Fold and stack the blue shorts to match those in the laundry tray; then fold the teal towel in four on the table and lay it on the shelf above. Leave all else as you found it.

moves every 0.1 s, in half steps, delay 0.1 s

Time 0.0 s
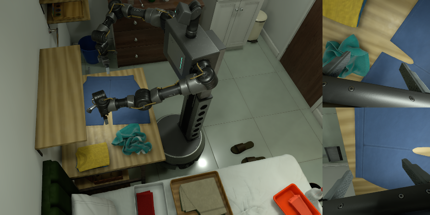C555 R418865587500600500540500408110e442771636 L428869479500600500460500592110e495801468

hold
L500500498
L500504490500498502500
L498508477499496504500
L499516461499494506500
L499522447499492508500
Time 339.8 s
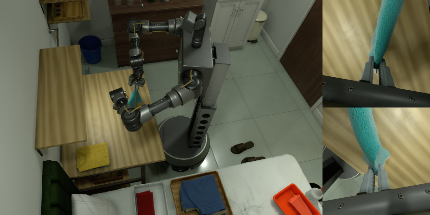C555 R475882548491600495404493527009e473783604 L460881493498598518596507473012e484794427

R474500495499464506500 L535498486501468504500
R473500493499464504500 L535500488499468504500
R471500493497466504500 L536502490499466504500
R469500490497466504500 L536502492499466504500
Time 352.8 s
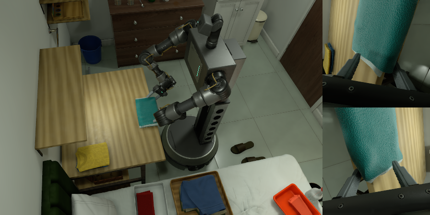C555 R502917555430563467438423484077e494833586 L517917499422563498562577516076e525832460

R498508500500500500500 L498508500
hold
L500504500
R502502500
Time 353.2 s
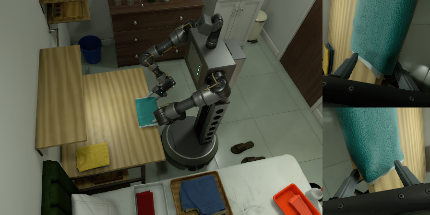C555 R502919555430563467439423484079e494833584 L517918499422563498562577516078e525832462

hold
hold
hold
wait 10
R500498500500500500497 L499498506500500500497
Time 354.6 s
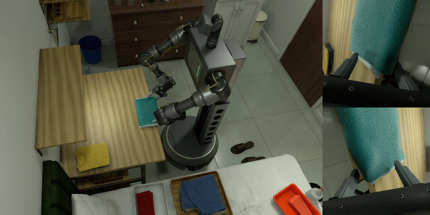C555 R502919555430563467438423484079e495833584 L517919499422563498562577516078e525832462

R500496500500500500491 L496498511
R500492500 L495494515
R500490500500500500491e497502518 L495490515500500500491
R498486500500500500491e496502522 L496486509
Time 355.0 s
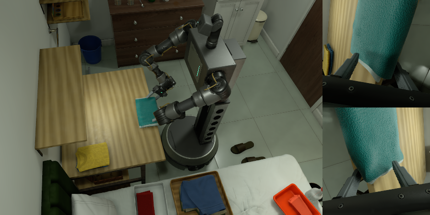C555 R502917555430563467438423484069e494833586 L516918502422563497562577516066e525833461

R498484500 L497484504500500500491
R498480498500500500491 L498480502
R498480498 L500480500500500500491
R498486500500500500491 L496486499
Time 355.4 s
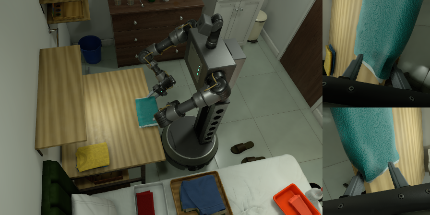C555 R502914554430563467438423484052e493833591 L516914503423563497562577516048e526833457

R496494499 L491494496500500500491
R496500499500500500495 L486500497
R496502499500500500491 L488502498500500500491
R498506500500500500491 L494504499
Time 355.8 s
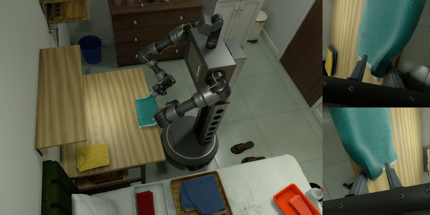C555 R501913554430563467438423483034e492832591 L513913502423563497562577516030e525831458

R502508500500500500491 L502508500500500500491
R508510501500500500491 L508510501
R510510502500500500491 L508510501500500500491
R508508501500500500491 L506508501
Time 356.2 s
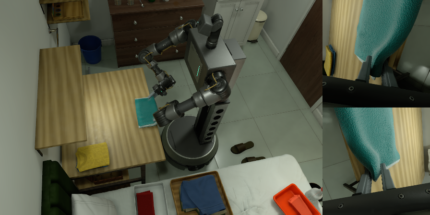C555 R502915555430563467438423483017e493833590 L514915502423563497562577516015e525831459

L504506501500500500494
R502502500500500500494 L504502501
L502500500500500500495
hold
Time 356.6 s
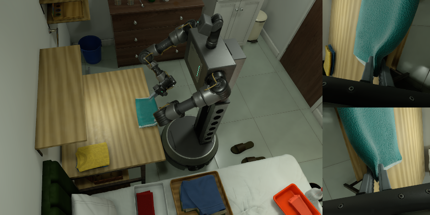C555 R503916555430563467438423484011e494834589 L515916502422563497562577516011e525832460

hold
R500500502500500500495
L500502500500500500496
hold
hold
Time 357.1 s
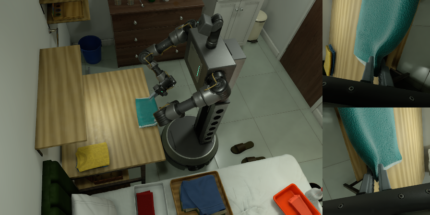C555 R503916555430563467439423484010e494834590 L515916502422563497561577516011e525832460

hold
R495486495 L495488495500500498500
R488470488500500498500 L488474490501500496500
R477452482 L479460482
R470442476500500498500 L472452477501500496500
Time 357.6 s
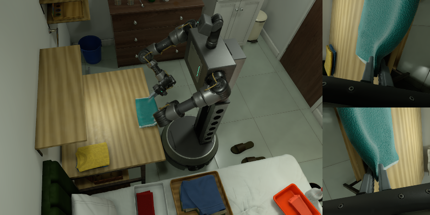C555 R501912553430564467438424483010e491831594 L513912501423564498563576517010e524829455

R464438473501500494500 L466448474501500494500
R462440473501500492500 L462450475501500492500
R458442472502500490500 L460452474502500490500
R454446473502500488500 L456454474502500488500
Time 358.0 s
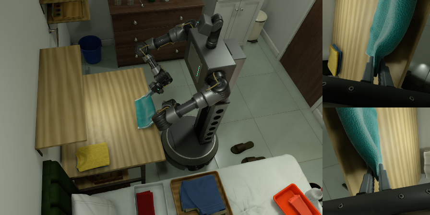C555 R493900548433567468434427482010e486822602 L506902496426567498566573517010e523819443

R454450473503500486500 L454452475504500487500e482422466
R452452475505500483500e465402494 L453452477505500485500e476412475
R449454479506500481500e469400513 L451452479506500481500
R450456483506500479500e478414522 L451454481506500479500
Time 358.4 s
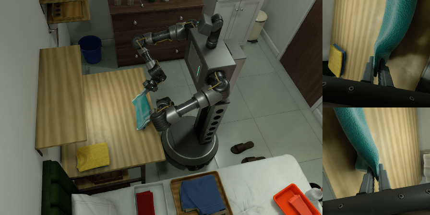C555 R483889543440574470427434481010e479804601 L497893491433574500573566519010e520803437

R451452481504500478500e484420523 L450448483506500479500
R453452481504500478500 L452448483506500479500
R452450483505500483500 L454448484505500483500
R454450486504500487500 L454444486504500487500e503432484
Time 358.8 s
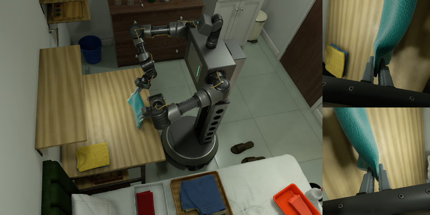C555 R473880539451583472419445479010e476789606 L486882487445583503582554521010e520788431

R455448488504500489500 L455442488502500490500
R455446490502500490500 L457438488502500490500
R457446490502500490500 L459440491502500490500
R459444489502500490500 L459436491504500491500
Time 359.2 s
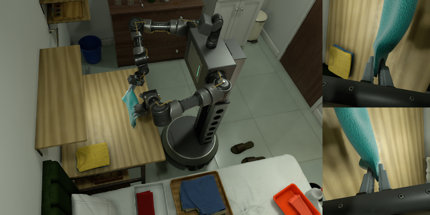C555 R465871537457586474416451478010e476781607 L478872485450586504585548522010e520778430

R461442489504500491500 L459436491504500491500
R463444491503500492500 L463440489501500492500
R477464494501500494500 L477460494501500494500
R492486499
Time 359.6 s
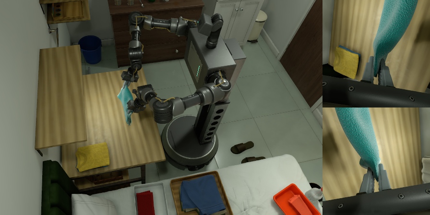C555 R456858535462589475413457477010e476771608 L469858483455589505588542523010e521767429

hold
hold
hold
hold
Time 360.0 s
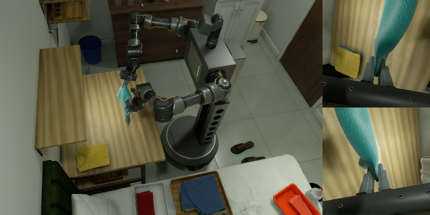C555 R455857535463589475412457477010e476771608 L469857483456590506588542523010e521767429

hold
hold
hold
hold
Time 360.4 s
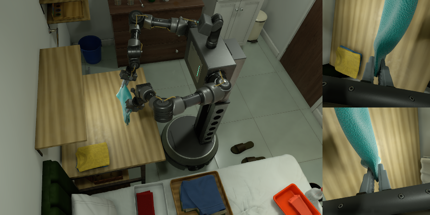C555 R455857535463589475412457477010e476771608 L469857483456590506588542523010e521767429

hold
hold
hold
hold
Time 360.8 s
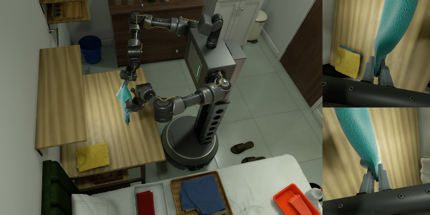C555 R455857535463589475412457477010e476771608 L469857483456590506588542523010e521767429

hold
hold
hold
hold
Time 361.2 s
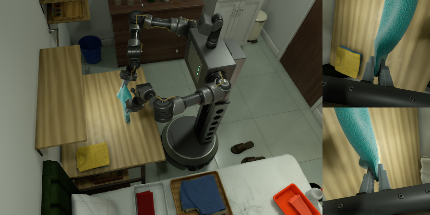C555 R455857535463589475412457477010e476771608 L469857483456590506588542523010e521767429

hold
R492484499 L492484497
R483466495 L483466495e504472503
R471446491 L473446491e508460499
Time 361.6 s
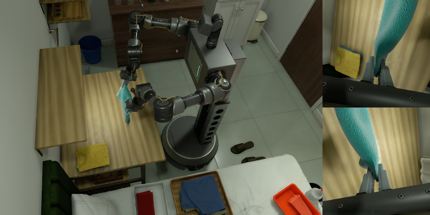C555 R455856535463589475412457477010e476770608 L468856483456590506588542523010e522767429

R467434490 L467434490e510456500
R463426489502500500500 L465426490500500500500e510454502
R465426490 L465428490e509456504
R467424490 L467426490500500500500e509456508
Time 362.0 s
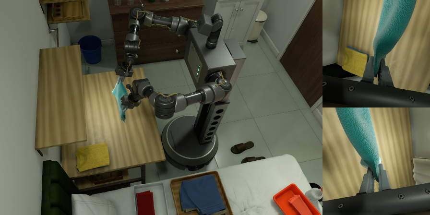C555 R447842533463589476413457477010e478760607 L461842481456589506588542523010e524756430

R469426490 L469426490e511458506
R471426491 L471424491e511458508
R471424493500500500500 L471422491500500502500e510458510
R473422493500500502500 L473422493499500504500e512458510
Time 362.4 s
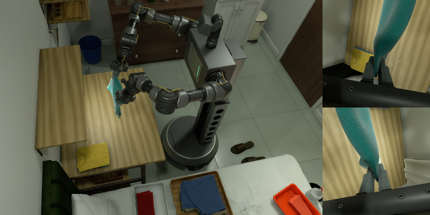C555 R442829531463590476413457477010e479753606 L455829479455589506588542523010e525750431

R477422494499500506500 L477422494499500506500e512458510
R479420492499500508500 L479420494499500506500e514458511
R481420492499500506500 L479420492499500506500
R479418494499500506500 L479418494499500508500
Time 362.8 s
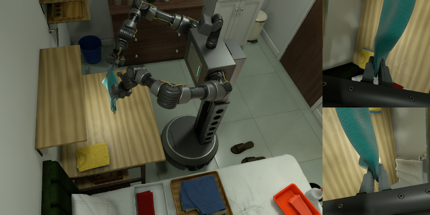C555 R436810529459588475415453477010e483743604 L449811477452587506586546522010e528739434

R479420494499500508500 L481420494497500508500
R479422494499500508500 L481420494497500508500
R479420494499500508500 L479420494499500508500
R477420494497500508500 L475420493499500508500
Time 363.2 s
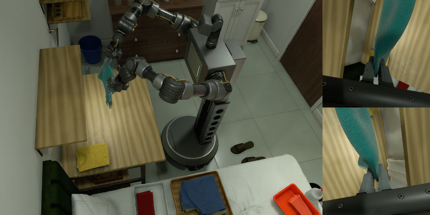C555 R432796528455586474417450478010e486737602 L446796476448585504584550522010e530734436

R475420491497500508500 L473420493499500508500e511462528
R473422491499500508500 L473422493497498508500
R471420493499500508500 L471420491496498509500
R467426492498500510500 L467424490496500509500
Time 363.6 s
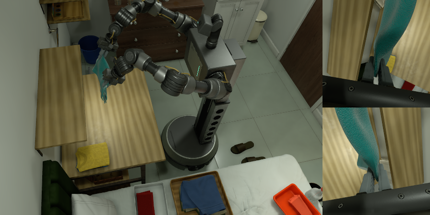C555 R426778527451583473419445478010e491728596 L440778475443582503581555521010e532725443

R457432488498500510500 L458432486498500510500
R442454483499500508500 L442454485499500508500
R429476479499500508500 L428478481499500506500
R434494482 L436494482497500506500
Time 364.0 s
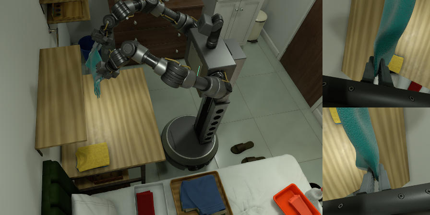C555 R418766525448580472422442479010e494726588 L432766473440580502578559521010e531723451

R450498487 L452498485
R477496494 L477496492
L496494499
hold
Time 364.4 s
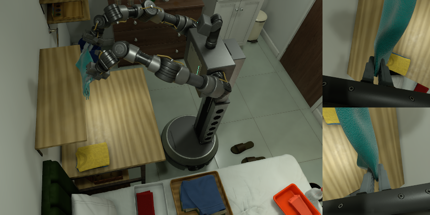C555 R408766522446579472423440479010e495730575 L421766470438579502577560520010e525727461

R502496502
R498498502498500502500
hold
R498500500500500502500
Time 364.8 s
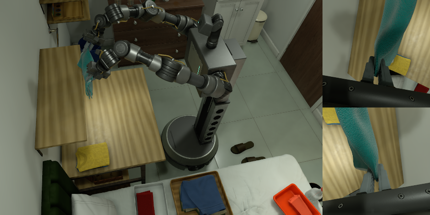C555 R409765522446579471423440479010e495729576 L422765470438578501577561520010e525727461

hold
hold
L502498500
hold
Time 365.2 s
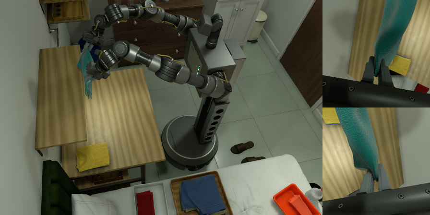C555 R408765522446579471423439479010e494729576 L422765470438578502577561520010e525727461

R498498500
hold
hold
hold
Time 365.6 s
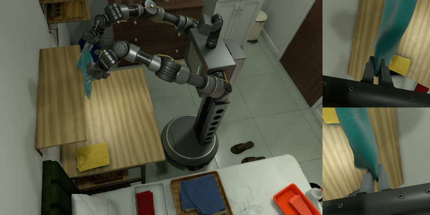C555 R408765522446579471423439479010e495729576 L422765470438578502577560520010e525727461

hold
hold
hold
hold
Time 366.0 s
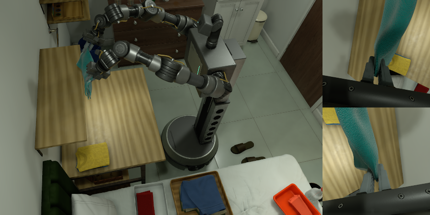C555 R408765522446579471423439479010e495729576 L422765470438578502577561520010e525727461

hold
hold
B506500500
B517500500
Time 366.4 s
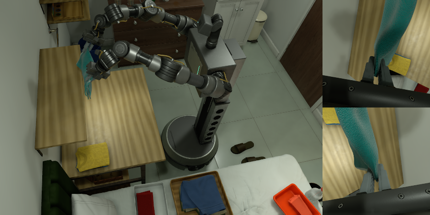C555 R408765522445579471423439479010e494729576 L422765470438578501577561520010e524727460

B530500500
B540500500
B549500500
B555500500
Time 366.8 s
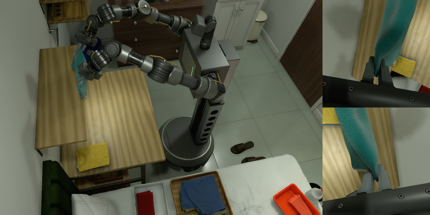C555 R393765518445579471423439479010e478729572 L406765466438578501577561520010e509727456

B558500500
B558500500
B556500500
B550500500
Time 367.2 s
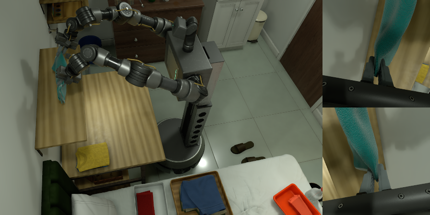C555 R368765512446579471423439479010e454729566 L381766460438578502577560520010e485727450

B543500500
B533500500
B522500500
B510500500
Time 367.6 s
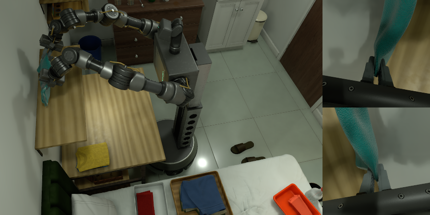C555 R353766508446579471423440479010e442729563 L367766456438579502577560520010e472727447

hold
hold
R506494501
hold
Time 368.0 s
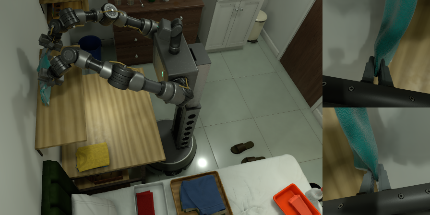C555 R354765508445579471423439479010e440729562 L368765456438578501577561520010e470727447

hold
hold
hold
hold
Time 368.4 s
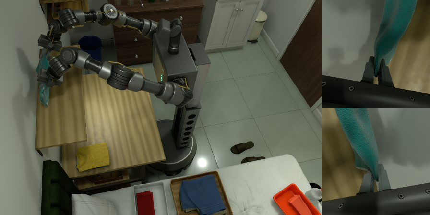C555 R353766508446579471423440479010e439729562 L366766456438579502577560520010e470727446

R504496501
hold
hold
hold
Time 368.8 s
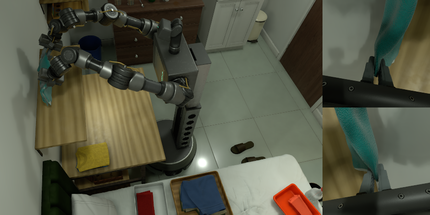C555 R354765508446579471423439479010e440729562 L367765456438578501577561520010e470727446

L500500500
R502498500
hold
hold
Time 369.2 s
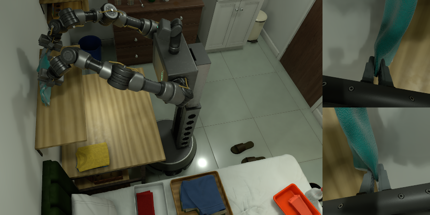C555 R353765508446579471423439479010e439729562 L367766456438578501577561520010e470728446

hold
hold
hold
hold
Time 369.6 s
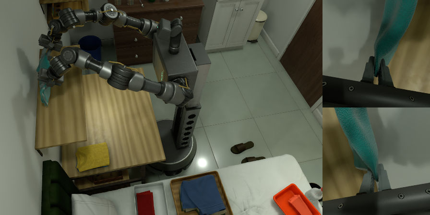C555 R353765508446579471423439479010e439729562 L367766456438578502577561520010e470727446

hold
hold
hold
hold
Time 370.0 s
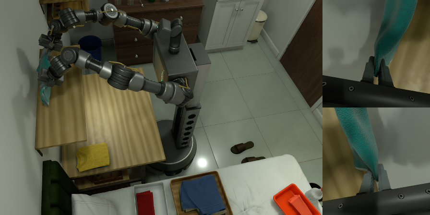C555 R353765508446579471423439479010e439729562 L367766456438578501577561520010e470727446

hold
hold
hold
hold
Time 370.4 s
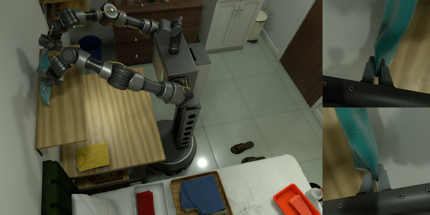C555 R353765508446579471423439479010e439729562 L367766456438578501577561520010e470728446

hold
hold
hold
hold
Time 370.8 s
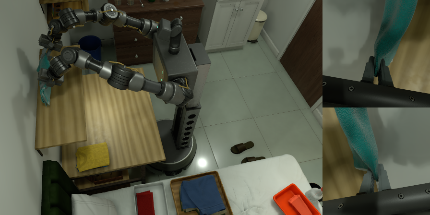C555 R353765508446579471423439479010e439729562 L367766456438578501577561520010e470727446

hold
hold
hold
hold
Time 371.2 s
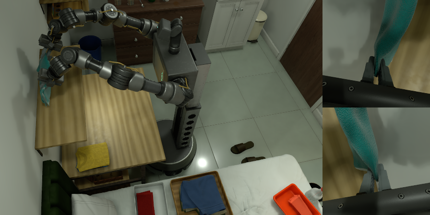C555 R353765508446579471423439479010e439729562 L367766456438578501577561520010e470727446

hold
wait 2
R492502499500500502500 L494502497500500502500
R486508497499500504500 L487506496499500504500
R479516494497500506500 L479516494499500506500
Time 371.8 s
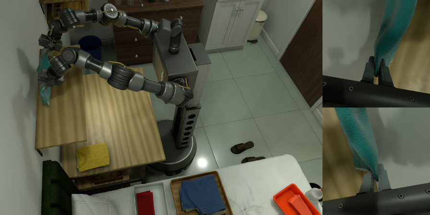C555 R353765508445579471423439479010e439730562 L367766456438578501577561520010e470728446

R473522493497500508500 L475522493499500506500
R474528495 L475526493499498506500
R481528494499500506500 L479528494497498506500
R492528499499500508500 L492528497497500508500
